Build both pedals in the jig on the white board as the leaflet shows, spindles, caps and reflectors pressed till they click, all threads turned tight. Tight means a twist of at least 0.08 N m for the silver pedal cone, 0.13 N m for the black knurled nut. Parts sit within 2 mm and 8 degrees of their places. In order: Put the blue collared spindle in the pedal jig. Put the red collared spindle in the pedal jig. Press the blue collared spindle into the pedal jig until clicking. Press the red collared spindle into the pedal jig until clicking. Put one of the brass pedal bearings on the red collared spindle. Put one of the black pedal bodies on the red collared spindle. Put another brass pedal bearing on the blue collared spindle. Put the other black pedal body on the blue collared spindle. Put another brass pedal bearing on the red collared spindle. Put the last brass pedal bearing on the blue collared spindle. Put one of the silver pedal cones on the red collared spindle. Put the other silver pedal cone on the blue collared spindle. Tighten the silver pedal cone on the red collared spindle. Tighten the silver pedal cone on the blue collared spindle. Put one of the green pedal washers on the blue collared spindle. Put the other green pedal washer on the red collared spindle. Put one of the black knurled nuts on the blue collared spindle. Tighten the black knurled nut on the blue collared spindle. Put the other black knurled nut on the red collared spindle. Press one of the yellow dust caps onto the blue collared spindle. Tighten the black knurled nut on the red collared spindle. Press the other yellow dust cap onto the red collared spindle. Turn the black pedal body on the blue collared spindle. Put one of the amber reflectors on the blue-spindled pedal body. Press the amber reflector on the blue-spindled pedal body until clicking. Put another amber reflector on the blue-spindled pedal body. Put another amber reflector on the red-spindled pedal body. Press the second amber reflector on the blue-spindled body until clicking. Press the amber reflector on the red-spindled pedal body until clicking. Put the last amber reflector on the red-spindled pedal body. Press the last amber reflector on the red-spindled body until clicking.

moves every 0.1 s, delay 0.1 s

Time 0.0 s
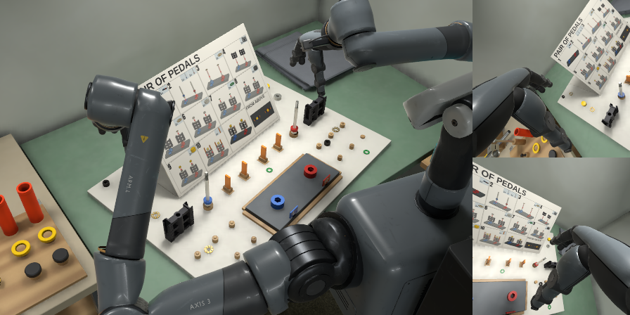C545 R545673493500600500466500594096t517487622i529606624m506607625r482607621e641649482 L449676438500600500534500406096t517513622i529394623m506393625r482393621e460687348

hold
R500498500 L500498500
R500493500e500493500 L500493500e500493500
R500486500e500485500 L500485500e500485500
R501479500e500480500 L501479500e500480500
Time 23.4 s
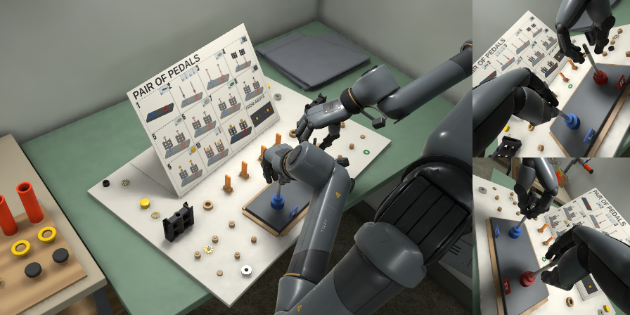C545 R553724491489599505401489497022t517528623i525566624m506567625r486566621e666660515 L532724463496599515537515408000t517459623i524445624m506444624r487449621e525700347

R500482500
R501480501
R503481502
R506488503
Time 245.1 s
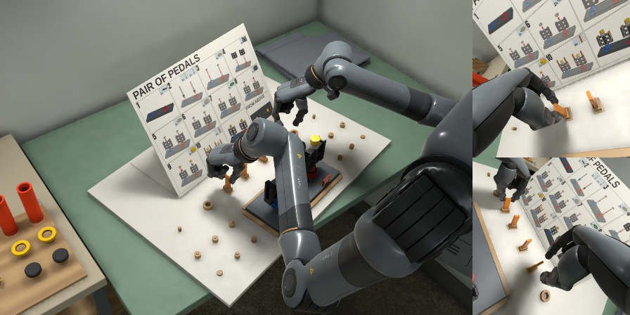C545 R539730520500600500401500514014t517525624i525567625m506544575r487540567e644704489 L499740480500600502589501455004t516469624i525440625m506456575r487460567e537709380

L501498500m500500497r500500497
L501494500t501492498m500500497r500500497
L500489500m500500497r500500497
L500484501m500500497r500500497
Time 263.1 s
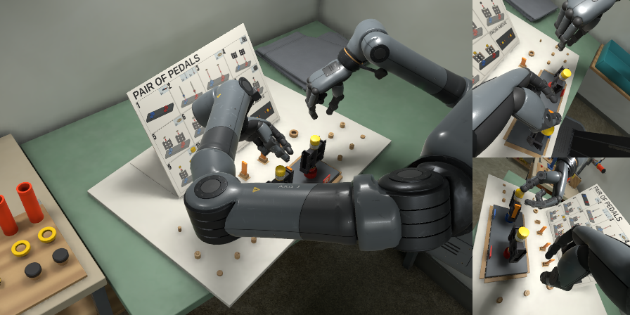C545 R559715512500600500402500479014t517525624i525567625m506544575r487540567e660699492 L534715472570557457485453413009t517471623i525436625m506456575r487459567e495658383

L503499496500487513500
L503499496500487513500
L503500497500488513500e497482490
L503500497500488513500
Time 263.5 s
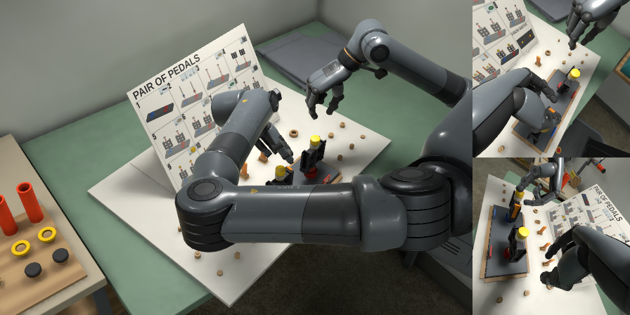C545 R559715512500600500402500479014t517525624i525567625m506544575r487540567e660699492 L535716471564571470510453412009t517472623i525436625m506456575r487459567e492651375

L503499497500487513500
L504500496500487513500
L504500496500488513500
L504500497500488513500
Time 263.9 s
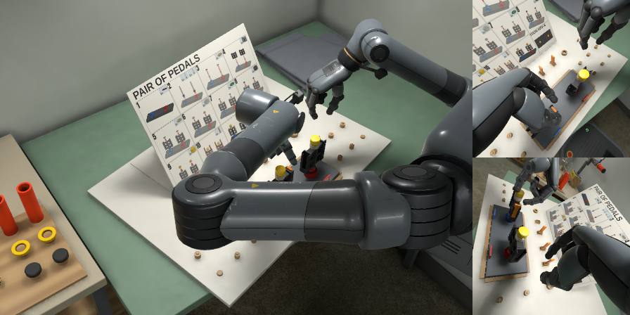C545 R559715512500600500402500479014t517525624i525567625m506544575r487540567e660699492 L536716470553582481535458416009t517472623i525436625m506456575r487459567e492645372

L503500497500487513500
L504500497500487513500
L505501497500488513500
L504500498500488513500
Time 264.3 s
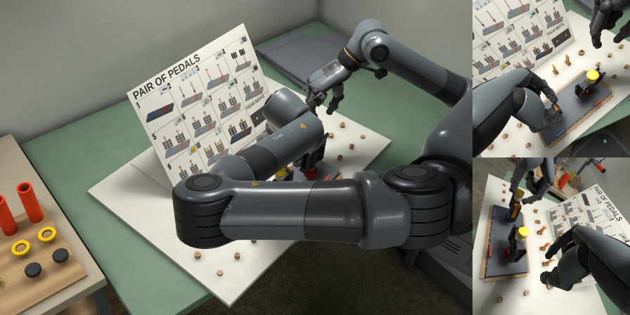C545 R559715512500600500402500479014t517525624i525567625m506544575r487540567e660699492 L537716468539591490557468425009t517472623i525436625m506456575r487459567e492646373

L504501497500487513500e502504518
L504501497500487513500e502504519
L504501498500488513500e504503524
L504500498500488513500e505504525
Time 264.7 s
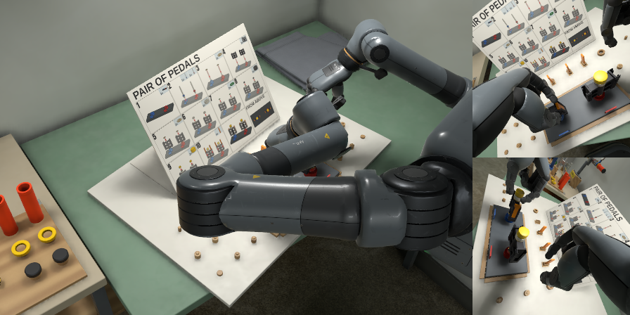C545 R559715512500600500402500479014t517525624i525567625m506544575r487540567e660699492 L538717467522597497575481437009t517472623i525436625m506456575r487459567e493648380

L505500498500488513500
L505501497500489512500
L503501498500493508500
hold
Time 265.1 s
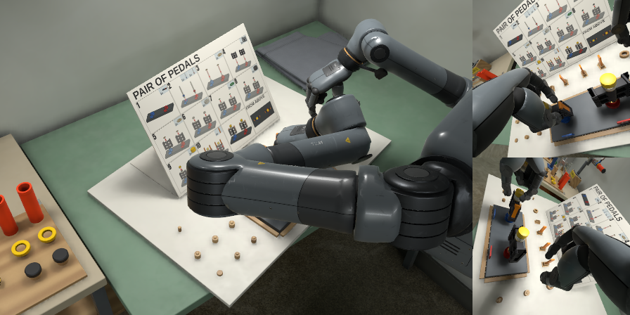C545 R559715512500600500402500479014t517525624i525567625m506544575r487540567e660699492 L540717466504600500587497451009t517472623i525436625m506456575r487459567e495650391

L499500500
hold
L500500500
L501504499
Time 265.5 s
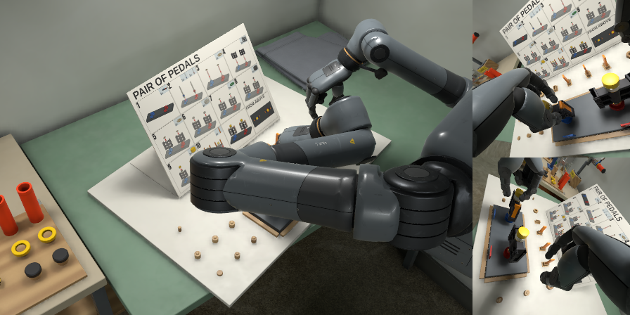C545 R559715512500600500402500479014t517525624i525567625m506544575r487540567e660699492 L539717466501600500589499454009t517472623i525436625m506456575r487459567e496651392

L501508498
L500510498
L500509499
L500508500
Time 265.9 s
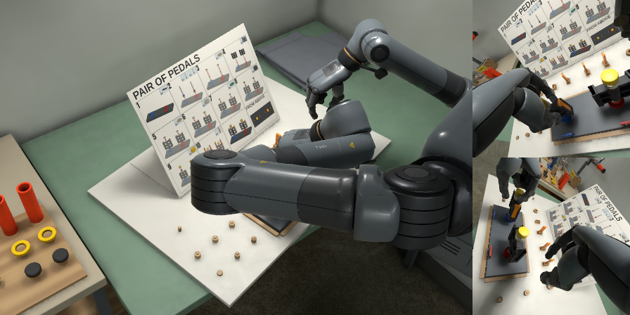C545 R559715512500600500402500479014t517525624i525567625m506544575r487540567e660699492 L540720466501600500588499453009t517472623i525436625m506456575r487459567e496652392

L500508500
L500509499
L500511499i500498501
hold
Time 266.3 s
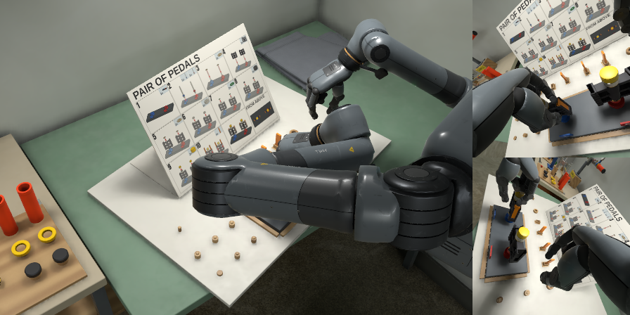C545 R559715512500600500402500479014t517525624i525567625m506544575r487540567e660699492 L540722466500600501588500453008t517472623i525438624m506456575r487459567e496654392

hold
L501505498i500495502
L501500498
L500497499i500495501
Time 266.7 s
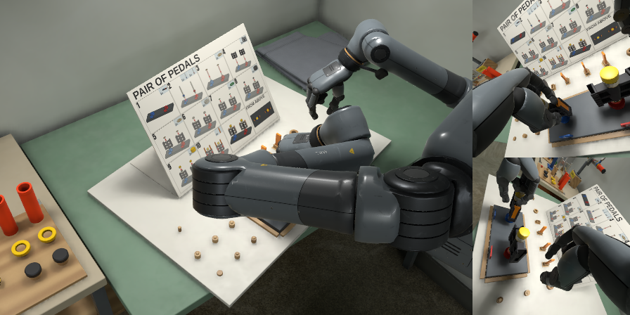C545 R559715512500600500402500479014t517525624i525567625m506544575r487540567e660699492 L540722466500600502588501453008t517471623i525438624m506456575r487459567e496654392

L499496500i500496501e499493501
L500496500e499494501
Li500502499
Li500503499
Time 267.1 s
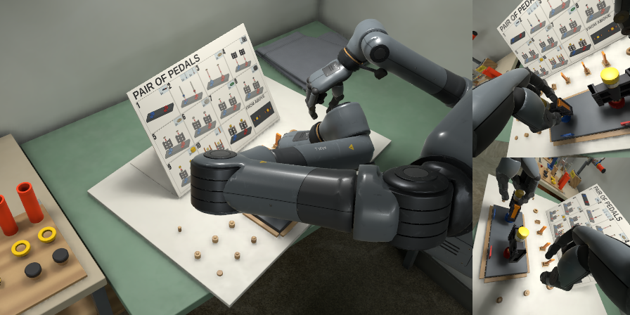C545 R559715512500600500402500479014t517525624i525567625m506544575r487540567e660699492 L540720466501600500588499453010t517471623i525433626m506456575r487459567e496652393

hold
L500499500t500503500i500498500
L500497500
L499494501
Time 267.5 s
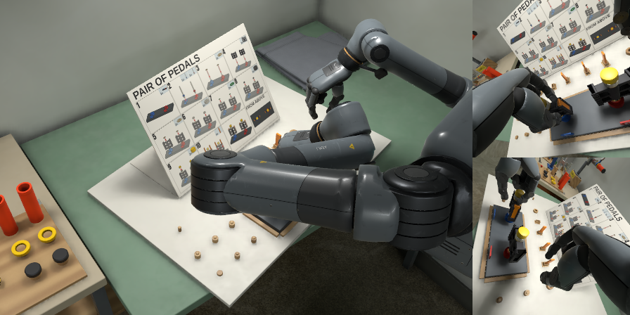C545 R559715512500600500402500479014t517525624i525567625m506544575r487540567e660699492 L540720466501600500588499453011t517473623i525434625m506456575r487459567e496652393

L494489505
L488486511
L477492520
L468501527e500494502
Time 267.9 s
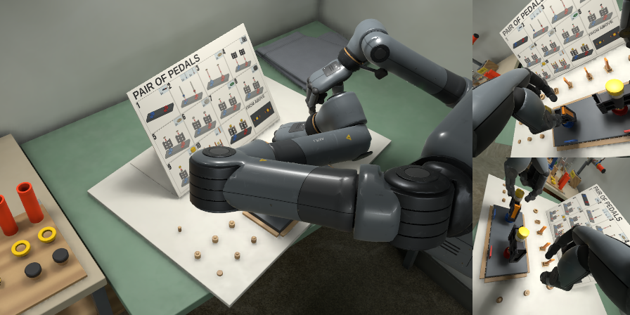C545 R559715512500600500402500479014t517525624i525567625m506544575r487540567e660699492 L536715469501600500588499453013t517474623i525433625m506456575r487459567e496650392

L465506529e501494505
L465506530
L465507530
L466510528
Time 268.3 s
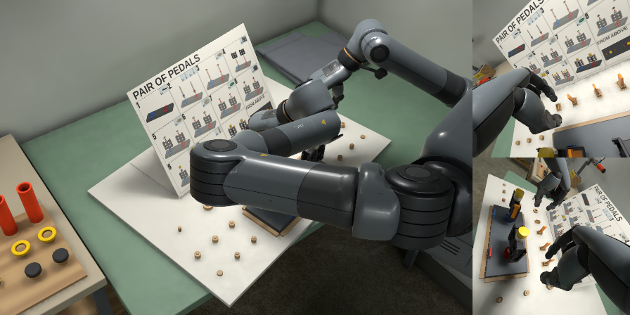C545 R559715512500600500402500479014t517525624i525567625m506544575r487540567e660699492 L521718482501600499588499453013t517474623i525433625m506456575r487459567e496648394

L472518522
L480524515e505511508
L489526507e504510505
L497522502e503509503
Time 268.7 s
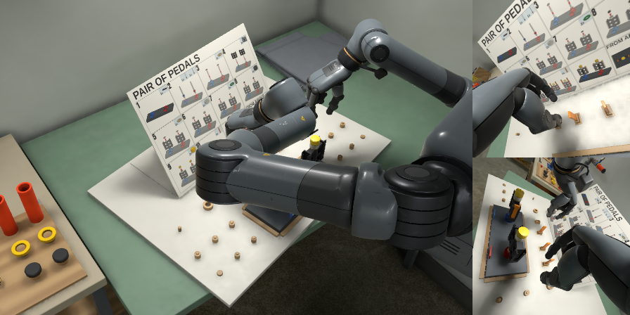C545 R559715512500600500402500479014t517525624i525567625m506544575r487540567e660699492 L511726491501600499588499453013t517474623i525433625m506456575r487459567e498652397

L501513499
L501504499
hold
hold
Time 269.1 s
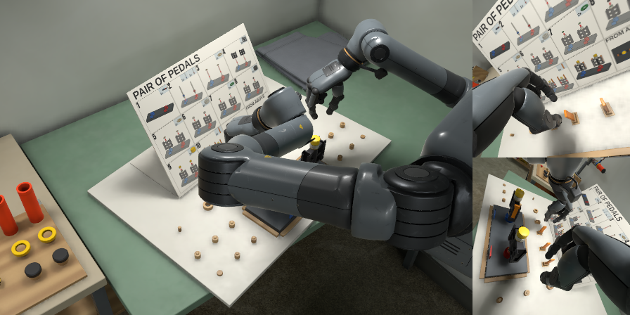C545 R559715512500600500402500479014t517525624i525567625m506544575r487540567e660699492 L511731491501600500588499453013t517474623i525433625m506456575r487459567e499654398

L500510500500499500500
L500519500
L500522499
L500519500
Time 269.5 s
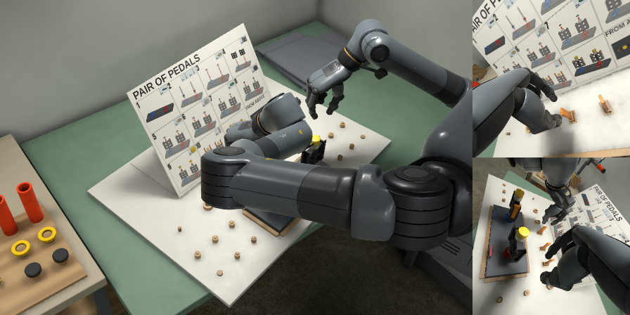C545 R559715512500600500402500479014t517525624i525567625m506544575r487540567e660699492 L511736491501600500589499454013t517474623i525433625m506456575r487459567e500657399

L500515500
L500511500
L500506499
hold
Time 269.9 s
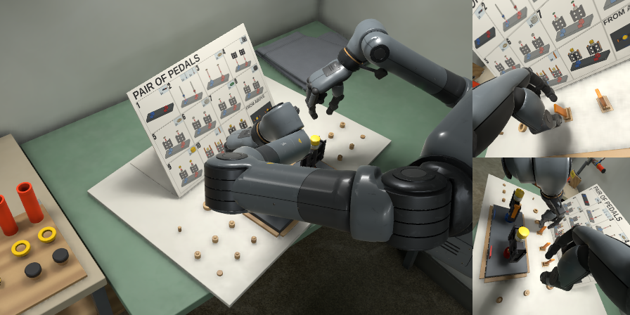C545 R559715512500600500402500479014t517525624i525567625m506544575r487540567e660699492 L511742491501600500589499454013t517474623i525433625m506456575r487459567e501660399

hold
L500500500t500497500i500503500
Lt500495500i499505500
Lt500495500
Lt500496500i499505500
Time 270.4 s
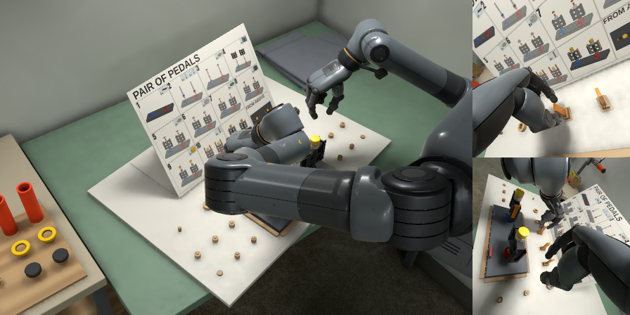C545 R559715512500600500402500479014t517525624i525567625m506544575r487540567e660699492 L511742491501600500589499454008t517471623i525437625m506456575r487459567e501661399

Lt500496500i499505500
Li499505500
Lt501499500i500503499
Lt501495498i500506497m500500498r500500498
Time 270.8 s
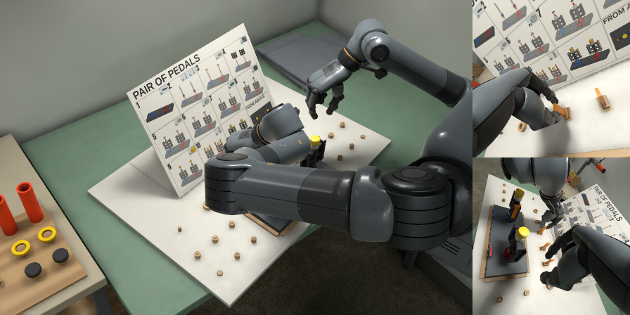C545 R559715512500600500402500479014t517525624i525567625m506544575r487540567e660699492 L511742491501600500589499454004t516469624i525440626m506456575r487459567e501661399

L500499500t501492498i499507497m500500497r500500497
L500496500m500500497
L500492500t501492498i499507498m500500497r500500497e498493500
L500487500m500500497r500500497e497490500
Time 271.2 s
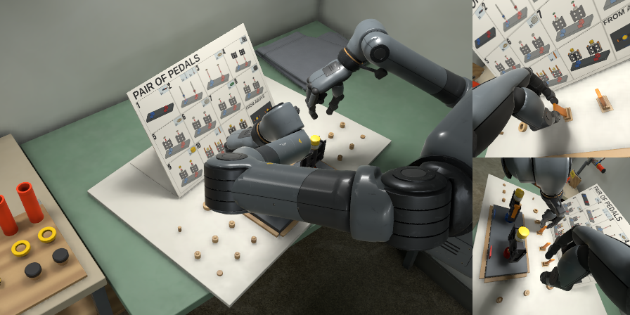C545 R559715512500600500402500479014t517525624i525567625m506544575r487540567e660699492 L511741491501600500589499454003t516468623i525441625m506456572r487459564e501661399

L500482500m500500497r500500497
L500476500
L501474500t502493498m500500497r500500497
L501482500
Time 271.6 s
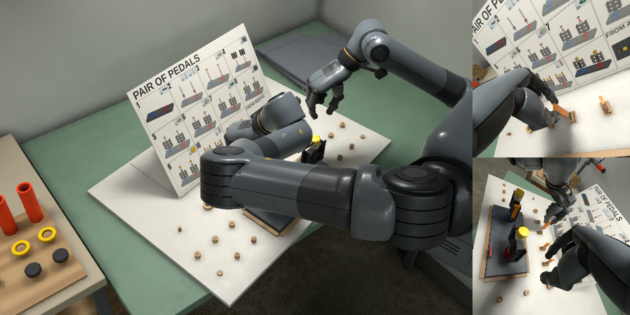C545 R559715512500600500402500479014t517525624i525567625m506544575r487540567e660699492 L511732491501600500589499454002t516467623i525441625m506456568r487459560e499656399

hold
Lm500500497r500499498
hold
hold
Li499508497m500499499r500499499
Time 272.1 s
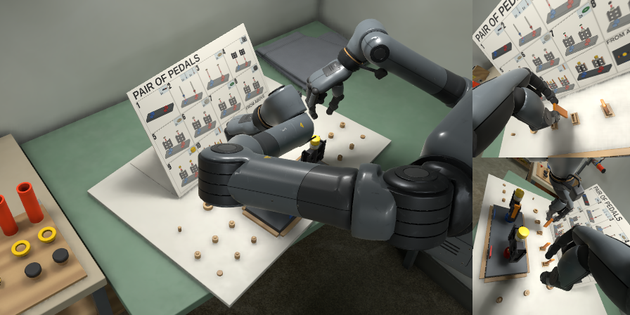C545 R559715512500600500402500479014t517525624i525567625m506544575r487540567e660699492 L511730491501600500589499454002t516467623i525441625m506456564r487458557e499654398

R497501501500504500500 L497492495
R492505502500511501500 L493479486e491484484
R489507503500516501500 L495469475501499501500
R488507503500518500500 L505467464
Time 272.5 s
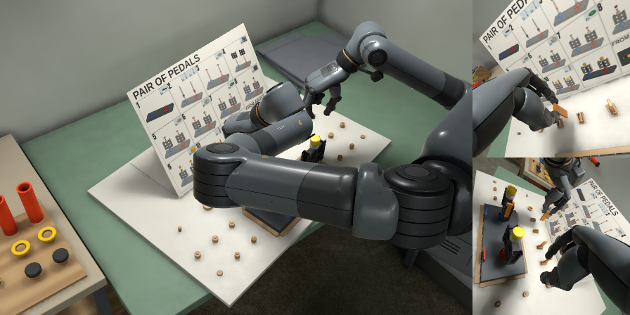C545 R557717513499600499401499490014t517525624i525567625m506544575r487540567e659700491 L509724488501600500589500454003t516468623i525441625m506455563r486458556e497651395

R487507503500518500500 L515471458
R487507504500518500500 L523475457500500500500e492484468
R488508504500518500500 L527480458e495487474
R488508504500518500500 L528483460e497492478
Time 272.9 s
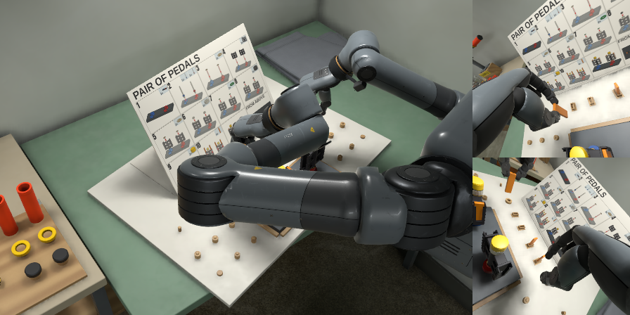C545 R551720515500600499401500517014t517525624i525567625m506544575r487540567e655703488 L516712470500600502589501455003t516468623i525441625m506455563r486458556e492644381

R487507504501518500500 L523490466500499500500e498495483
R487507503501518500500 L516502476
R487508503500517500500 L508507488
R487508504500517500500 L503505496
